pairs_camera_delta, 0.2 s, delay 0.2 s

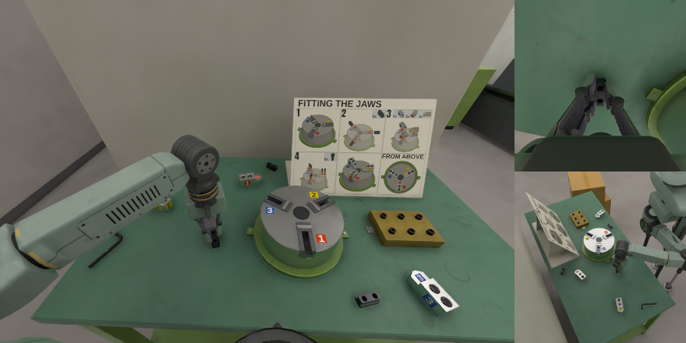R -120 162 529, 0 78 63, 95 -20 25, 14. Base. Camera 486, 0 -78 -63

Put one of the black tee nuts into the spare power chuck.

position x=+0 y=-6 z=-4 grip=-14 | base forward=+0 left=+0 turn_left=+0.0
